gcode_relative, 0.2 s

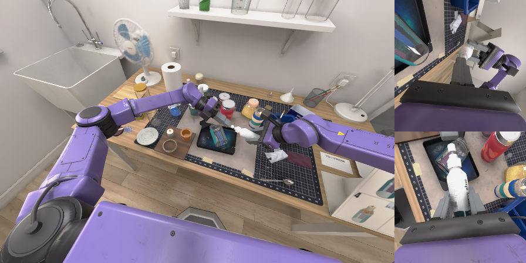R 481 -148 146, 38 45 -81, 92 -31 25, 38. L 513 -36 171, -25 -87 -42, -12 -40 91, 0. Base. Head 12 53. Camera 122 16 609, 59 12 -80, 20 -98 0

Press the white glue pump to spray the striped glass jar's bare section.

T1 G91 G1 X0.2 Y-1.0 Z0.0 A0.0 B0.0 C0.0 S26.0
T2 G91 G1 X-3.3 Y-14.1 Z-3.2
